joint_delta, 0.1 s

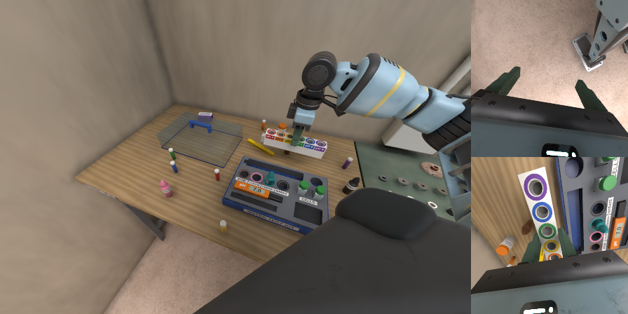R joints 112 72 -71 108 90 -100 -4, 467 -411 937, 1 -1 -100, -64 77 -1, 34. L joints -16 8 -6 66 -55 0 -156, 1 290 350, 33 -2 -94, -63 -75 -21, 110. Torso joints 365. Base. Camera 200 -39 1268, 62 -33 -71, -48 -88 0

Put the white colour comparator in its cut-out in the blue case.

R483462503561500507596494 B500500500
